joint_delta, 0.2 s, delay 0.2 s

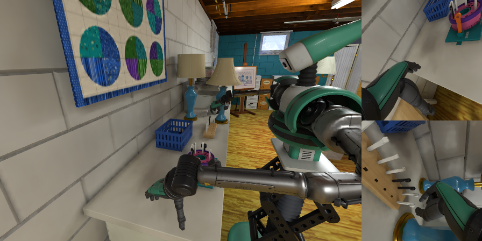R joints 110 103 -117 114 39 -54 16, 414 -566 137, 1 -56 -83, 100 2 0, 8, tips 15 30 124, 15 63 126, 6 44 74, -10 40 66, -22 39 59. L joints 30 90 -36 92 116 -54 -48, 445 455 136, 0 1 -100, -77 63 1, 96, tips 15 17 120, 21 -111 122, 4 -112 123, -12 -112 118, -28 -109 99. Torso joints 355. Base. Camera 303 800 548, 28 -90 -34, -96 -29 -1

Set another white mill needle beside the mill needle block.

R491492491489482507522501t500500500i500500500m500500500r500500500l500501500 Lt500500500m501500500r500500500l500500500 B500500500
